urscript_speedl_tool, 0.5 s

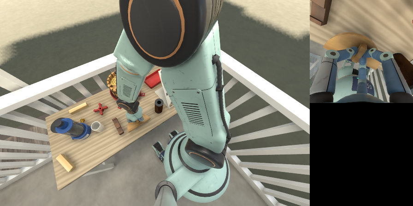R -114 631 217, 0 100 -1, 83 0 55, 7, tips 0 -17 146, 6 7 142, -5 7 142. Base. Camera 714, 0 89 47, 100 0 0

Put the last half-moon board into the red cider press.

speedl(in_tool([0.005, 0.001, -0.019, 0.00, 0.00, 0.00]), a=5)
rq_move(240)
set_thumb([0.000, 0.000, 0.000])
set_index([0.004, -0.003, 0.002])
set_middle([-0.005, -0.004, 0.002])
set_base([0.000, 0.000, 0.000])
